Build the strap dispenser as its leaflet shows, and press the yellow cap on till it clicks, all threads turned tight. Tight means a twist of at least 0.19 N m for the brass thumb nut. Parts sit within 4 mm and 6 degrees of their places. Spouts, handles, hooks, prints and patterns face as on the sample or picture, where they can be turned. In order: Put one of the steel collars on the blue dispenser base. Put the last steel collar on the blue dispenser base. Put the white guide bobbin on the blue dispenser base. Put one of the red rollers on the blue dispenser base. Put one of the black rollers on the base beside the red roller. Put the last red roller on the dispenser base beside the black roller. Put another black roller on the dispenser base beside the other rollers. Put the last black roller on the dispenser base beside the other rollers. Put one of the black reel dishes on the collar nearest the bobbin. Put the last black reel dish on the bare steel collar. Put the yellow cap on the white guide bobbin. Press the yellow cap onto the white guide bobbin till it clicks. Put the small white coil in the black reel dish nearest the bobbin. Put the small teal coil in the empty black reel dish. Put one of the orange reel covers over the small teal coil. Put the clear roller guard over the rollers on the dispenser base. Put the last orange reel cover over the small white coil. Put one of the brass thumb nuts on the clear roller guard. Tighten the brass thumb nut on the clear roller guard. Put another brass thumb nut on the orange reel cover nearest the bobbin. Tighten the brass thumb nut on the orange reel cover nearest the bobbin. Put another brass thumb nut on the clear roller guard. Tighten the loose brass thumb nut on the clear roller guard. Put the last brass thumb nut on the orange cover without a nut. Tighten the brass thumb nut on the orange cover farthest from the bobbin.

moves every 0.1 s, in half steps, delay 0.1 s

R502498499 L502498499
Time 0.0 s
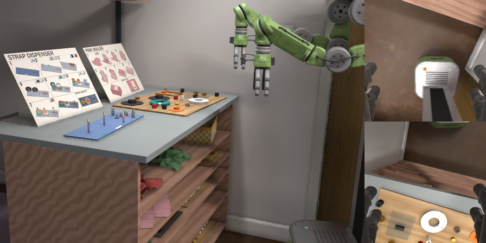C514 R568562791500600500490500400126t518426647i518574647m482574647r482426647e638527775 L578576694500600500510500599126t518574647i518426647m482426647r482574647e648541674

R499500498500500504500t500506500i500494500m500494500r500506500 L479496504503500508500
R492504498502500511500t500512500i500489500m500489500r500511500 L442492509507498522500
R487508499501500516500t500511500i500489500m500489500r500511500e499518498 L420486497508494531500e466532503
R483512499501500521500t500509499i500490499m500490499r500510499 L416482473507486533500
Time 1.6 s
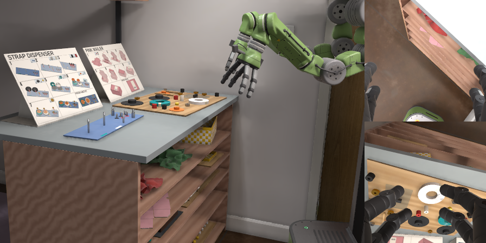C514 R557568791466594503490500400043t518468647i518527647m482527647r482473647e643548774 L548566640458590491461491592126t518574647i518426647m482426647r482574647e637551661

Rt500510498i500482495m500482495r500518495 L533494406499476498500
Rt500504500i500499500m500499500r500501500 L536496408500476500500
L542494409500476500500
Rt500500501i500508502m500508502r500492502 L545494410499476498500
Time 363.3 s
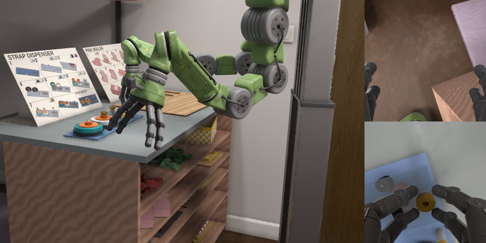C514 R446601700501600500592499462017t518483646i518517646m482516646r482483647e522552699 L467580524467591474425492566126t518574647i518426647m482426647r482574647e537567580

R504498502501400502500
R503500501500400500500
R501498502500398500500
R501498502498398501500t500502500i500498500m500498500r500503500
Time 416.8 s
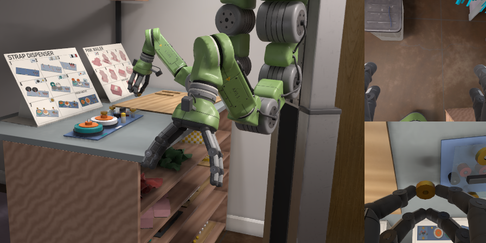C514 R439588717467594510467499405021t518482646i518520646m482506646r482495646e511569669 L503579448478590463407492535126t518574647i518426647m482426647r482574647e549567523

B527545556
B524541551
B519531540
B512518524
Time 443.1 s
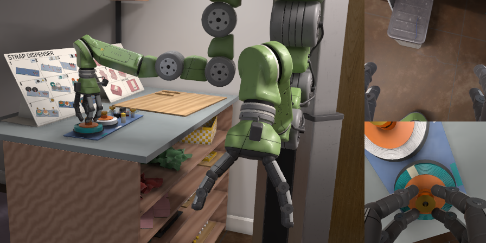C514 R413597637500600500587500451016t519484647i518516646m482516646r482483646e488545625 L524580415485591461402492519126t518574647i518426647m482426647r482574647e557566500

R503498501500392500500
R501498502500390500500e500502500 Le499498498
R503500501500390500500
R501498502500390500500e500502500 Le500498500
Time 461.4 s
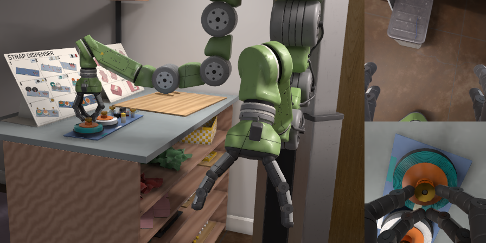C514 R413597641499600500400499497026t519479645i518521646m482508646r482492646e485557627 L524580416485591461402492519126t518574647i518426647m482426647r482574647e557566500

Rt499491502i500507501m500516501r500484501
Rt499496501i500503500
Rt500501500i500499500r500493500
Rt500504500i500498500
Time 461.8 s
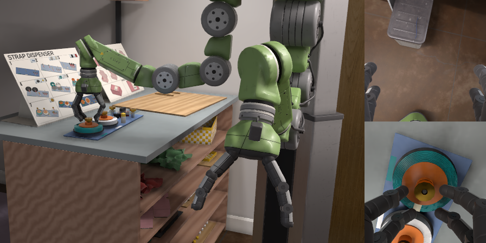C514 R413597641500600500400500496041t518470646i518527646m482523647r482477647e485557627 L524580415485591461402492519126t518574647i518426647m482426647r482574647e557566500

Rt500504501
Rt500503500
Rt500501500
R502498499
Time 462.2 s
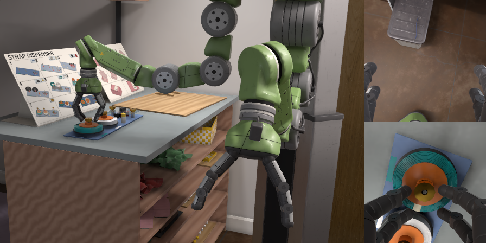C514 R413597641500600500400500496034t518475646i518525646m482525647r482475646e485557627 L524580415485591461402492519126t518574647i518426647m482426647r482574647e557566500

R504498491
R504498483
R504498481
R503498482500496500500
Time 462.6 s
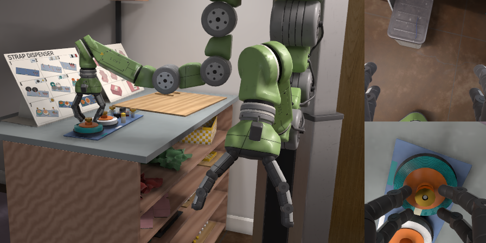C514 R413597638500600500400500496034t518475646i518525646m482525647r482475646e486558626 L524580415485591461402492519126t518574647i518426647m482426647r482574647e557566500

R501498490500476500500
R501500497500454500500
R503500501500446500500
R502498503500448500500
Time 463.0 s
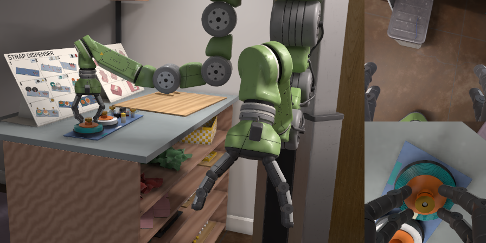C514 R413597637499600500405500468034t518475646i518525646m482525647r482475646e486557625 L524580415485591461402492519126t518574647i518426647m482426647r482574647e557566500

R498498511500468500500
R493498519
R491500520500498500500
R494500516
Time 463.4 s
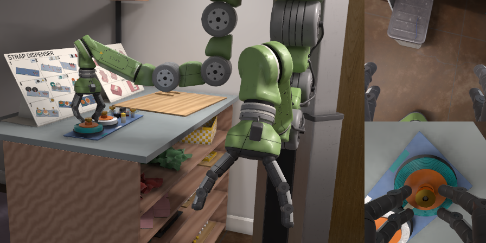C514 R411597640500600500411500455034t518475646i518525646m482525647r482475646e485555627 L524580415485591461402492519126t518574647i518426647m482426647r482574647e557566500

R498500508
Re497488499
hold
hold
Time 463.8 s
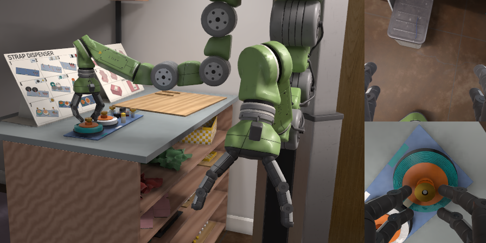C514 R411597641500600500411500455034t518475646i518525646m482525647r482475646e484554627 L524580415485591461402492519126t518574647i518426647m482426647r482574647e557566500

R501498502t500502500i500498500m500498500r500502500
R501498502500502500500t500504499i500495499m500494498r500505499
Rt500514495i500480493m500479492r500520493
Rt500503500i500497500m500496500r500503500
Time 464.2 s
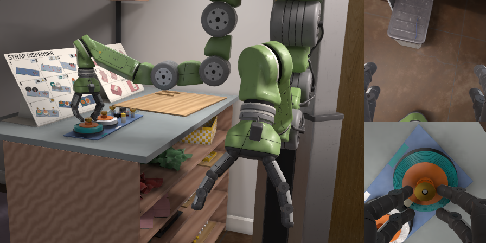C514 R411597641500600500410500455023t518480645i518519645m482517644r482482645e484554627 L524580415485591461402492519126t518574647i518426647m482426647r482574647e557566500

Rt500496502i500504502m500500503r500501502
Rm500503504r500498504
Rm500498501
Rm500495500r500505500
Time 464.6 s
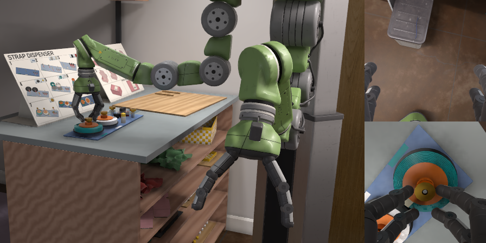C514 R411597641500600500410500455030t518477647i518523647m482515647r482484647e484554627 L524580415485591461402492519126t518574647i518426647m482426647r482574647e557566500

Rm500495500r500506500
Rm500495500r500506500
Rm500495500r500505500
Rm500495500r500506500
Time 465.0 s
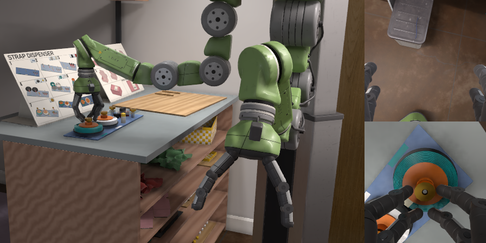C514 R411597641500600500410500455030t518477647i518523647m482509647r482490647e484554627 L524580415485591461402492519126t518574647i518426647m482426647r482574647e557566500

Rm500495500r500506500
Rt500513496i500482494m500484492r500517492
Rt500503499i500498500m500497499r500503499
Rt500501501i500502501m500498500
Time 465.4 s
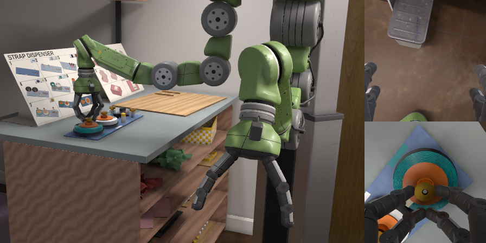C514 R411597641500600500410500455023t518480646i518520646m482506647r482494647e484554627 L524580415485591461402492519126t518574647i518426647m482426647r482574647e557566500

Rt500511496i500484494m500481491r500519490
Rt500524489i500466483m500465477r500535476
Rt500531482i500457472m500457464r500544464
Rt500530483i500458473m500458465r500543465
Rt500530483m500458465r500543465
Ri500458474
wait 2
R503496501500514500500
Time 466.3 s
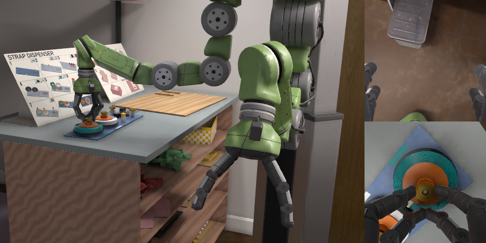C514 R411597641500600500410500455019t518483645i518518645m482505646r482496646e484555627 L524580415485591461402492519126t518574647i518426647m482426647r482574647e557566500

R506496501500528500500
R506496501500534500500
R506498501500532500500
R504496502498520501500
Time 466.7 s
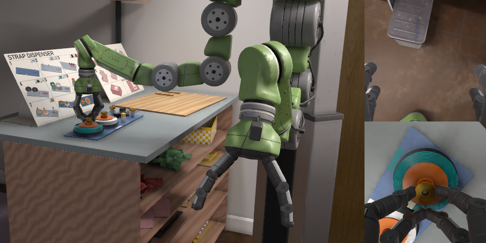C514 R412597641500600501404500474019t517483645i518518645m482505646r482496646e485556627 L524580415485591461402492519126t518574647i518426647m482426647r482574647e557566500

hold
R503498501500504500500
hold
hold
